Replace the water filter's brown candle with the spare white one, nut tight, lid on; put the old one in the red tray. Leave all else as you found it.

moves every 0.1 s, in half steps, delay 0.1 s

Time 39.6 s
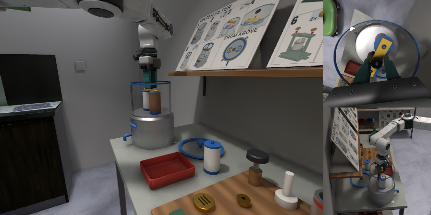C511 R488515430500600500565500576037e468452351

R500498500500610500500
R497498501500610500500
R498498499500610500500e498512495
R500500500501610498500
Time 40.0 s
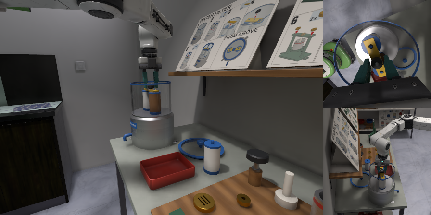C511 R488515430500600500600500507037e468454350

R500500500500612500500
R500498500500612500500
R500500500500610500500
R500500500498610499500
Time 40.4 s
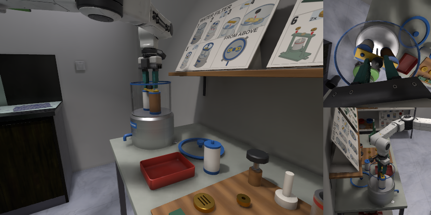C511 R488515430500600500575500433037e468455350

R498500499500610500500
R498500499500610500500e498512499
R500500500500610500500
R502498501498610499500
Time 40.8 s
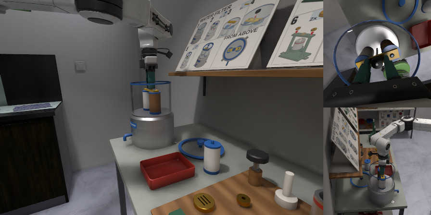C511 R488515430500600500505500400037e468457350

R500498500500610500500
R498500499500610500500e497518501
R498500499500604500500
R500500500500568500500
